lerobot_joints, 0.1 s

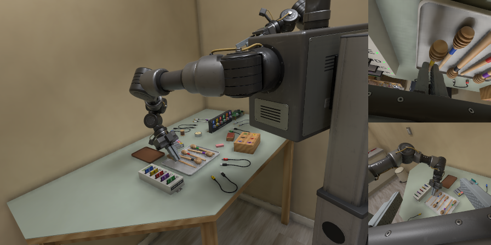R joints 90 37 -35 144 -70 -2 -41, 395 -46 505, 33 88 -35, 93 -37 -4, 110. L joints 87 26 -128 66 -74 45 -37, 466 304 49, -57 -21 -79, 33 -94 1, 6. Torso joints 766. Base. Camera -371 644 543, 85 -40 -34, -46 -88 -11
{"right_j1.pos": 89.9, "right_j2.pos": 36.6, "right_j3.pos": -34.9, "right_j4.pos": 144.4, "right_j5.pos": -69.8, "right_j6.pos": -2.1, "right_j7.pos": -41.0, "right_grip.pos": 100, "left_j1.pos": 87.3, "left_j2.pos": 26.1, "left_j3.pos": -127.6, "left_j4.pos": 66.1, "left_j5.pos": -74.1, "left_j6.pos": 45.3, "left_j7.pos": -36.8, "left_grip.pos": 5, "t1.pos": 765.8, "forward.pos": 0.0, "left.pos": 0.0, "turn_left.pos": 0.0}

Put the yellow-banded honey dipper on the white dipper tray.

{"right_j1.pos": 89.9, "right_j2.pos": 36.6, "right_j3.pos": -34.9, "right_j4.pos": 144.4, "right_j5.pos": -69.8, "right_j6.pos": -2.1, "right_j7.pos": -41.0, "right_grip.pos": 100, "left_j1.pos": 87.1, "left_j2.pos": 25.7, "left_j3.pos": -128.2, "left_j4.pos": 65.2, "left_j5.pos": -74.4, "left_j6.pos": 45.8, "left_j7.pos": -37.1, "left_grip.pos": 0, "t1.pos": 765.9, "forward.pos": 0.0, "left.pos": 0.0, "turn_left.pos": 0.0}
